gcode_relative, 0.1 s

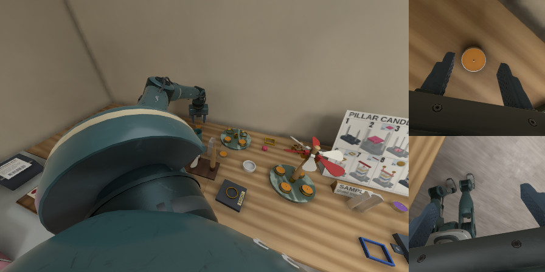R 411 -301 1296, 0 0 -100, 0 -100 0, 110. L 394 726 857, 9 19 -98, 91 -41 0, 57. Base. Head 61 41. Camera 71 74 1357, 37 66 -65, 87 -49 0

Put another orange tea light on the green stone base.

T2 G91 G1 X-0.5 Y0.4 Z-3.5
